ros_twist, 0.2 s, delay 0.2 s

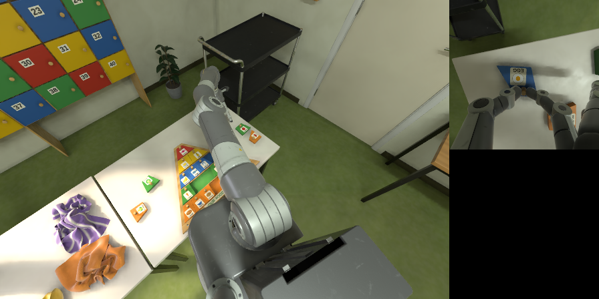R 788 -219 37, 0 -11 -99, -100 -5 0, 6, tips 0 -17 175, 30 125 157, 0 13 178, -30 125 157. Base. Camera 1 126 946, 47 -24 -85, -45 -89 0

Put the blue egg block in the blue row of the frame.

twist: {linear: {x: 0.001, y: 0.000, z: 0.033}, angular: {x: 0.00, y: 0.00, z: 0.00}}
gripper: {position: 0.000}
thumb: {thumb_x: 0.000, thumb_y: 0.000, thumb_z: 0.000}
index: {index_x: 0.000, index_y: 0.000, index_z: 0.000}
middle: {middle_x: 0.000, middle_y: 0.000, middle_z: 0.000}
ring: {ring_x: 0.000, ring_y: 0.000, ring_z: 0.000}
cmd_vel: {linear: {x: 0.000, y: 0.000}, angular: {z: 0.00}}
